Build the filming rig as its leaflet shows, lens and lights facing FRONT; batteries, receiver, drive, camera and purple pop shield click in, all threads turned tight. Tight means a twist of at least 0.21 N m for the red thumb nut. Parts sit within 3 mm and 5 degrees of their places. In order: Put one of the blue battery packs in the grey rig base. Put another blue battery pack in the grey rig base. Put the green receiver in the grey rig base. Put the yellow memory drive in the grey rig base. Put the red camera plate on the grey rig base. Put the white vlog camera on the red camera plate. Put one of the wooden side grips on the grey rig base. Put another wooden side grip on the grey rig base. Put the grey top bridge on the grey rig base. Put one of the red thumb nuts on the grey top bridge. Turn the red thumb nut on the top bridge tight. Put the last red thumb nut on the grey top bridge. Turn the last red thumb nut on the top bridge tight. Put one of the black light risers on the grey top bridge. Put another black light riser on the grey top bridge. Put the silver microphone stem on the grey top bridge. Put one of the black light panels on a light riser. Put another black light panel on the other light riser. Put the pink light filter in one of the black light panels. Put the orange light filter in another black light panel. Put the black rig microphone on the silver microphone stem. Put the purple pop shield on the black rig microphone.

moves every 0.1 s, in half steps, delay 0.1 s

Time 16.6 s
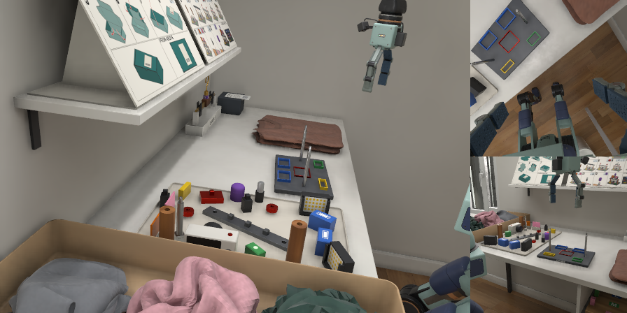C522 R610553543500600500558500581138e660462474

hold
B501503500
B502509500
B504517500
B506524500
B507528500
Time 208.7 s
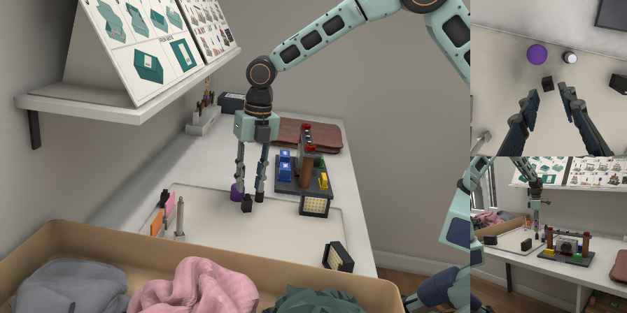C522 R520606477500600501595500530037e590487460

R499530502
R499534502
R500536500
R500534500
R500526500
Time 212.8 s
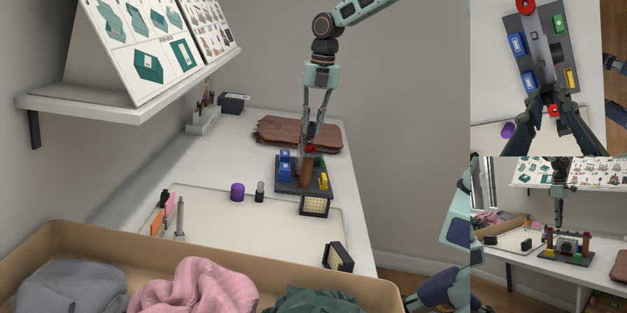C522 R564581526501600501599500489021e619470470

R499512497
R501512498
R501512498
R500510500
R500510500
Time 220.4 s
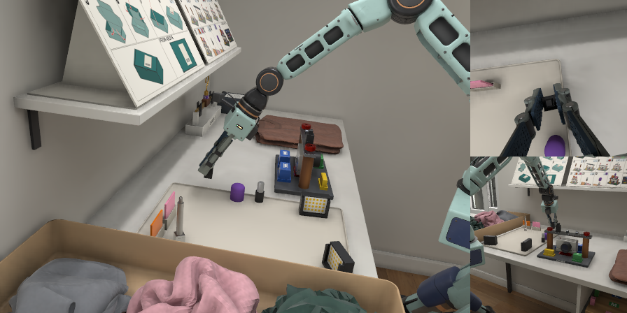C522 R496603500449586502504499600021e599489487

R577470558
R579470559501502498500
R581470560499502497500
R578470557499502497500
R578470557499502497500
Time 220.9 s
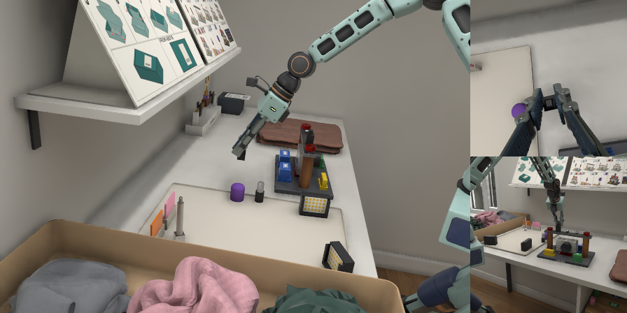C522 R515596515451587503506499600021e615482493

R580468557499504497500
R581470560e574484516
R579470559501502498500e572488515
R579470559501502498500e569488507
R580470556499502497500
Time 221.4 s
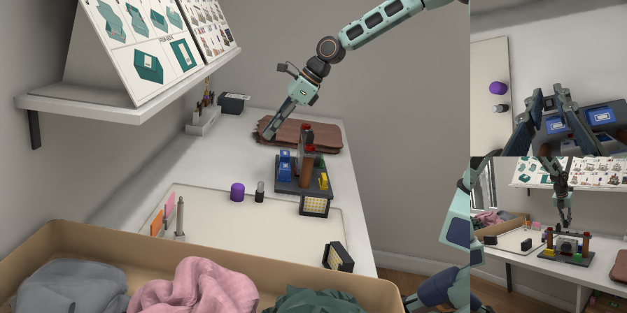C522 R537587531452588505508499600021e635477498

R580470557
R579472559499502497500
R577476558
R569484551501502498500
R552498536
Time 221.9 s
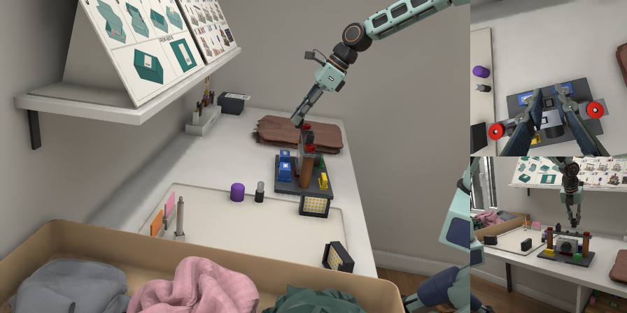C522 R559580547453588505510500599021e652475498

R531510523500502500500
R514512513
hold
R500500500
hold
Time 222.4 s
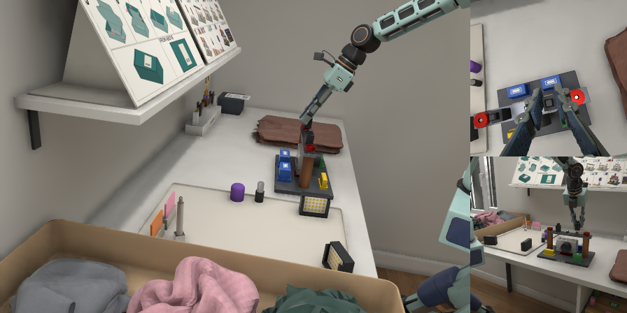C522 R565581551454588505511500599021e657476499

hold
R501504498502498501500
R502508496
R501510498
R500512500
R500512500
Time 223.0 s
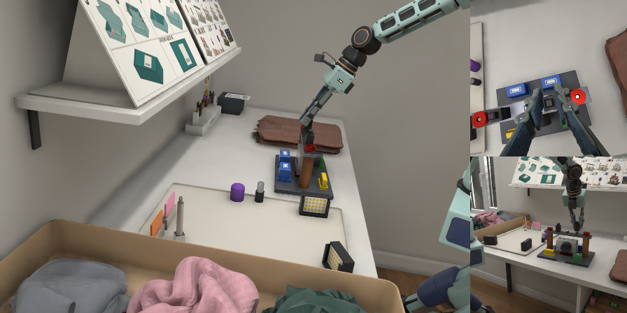C522 R565582551453588506510499599021e657476499

R500510500
R500510500
R500510500
R500510500
R500510500
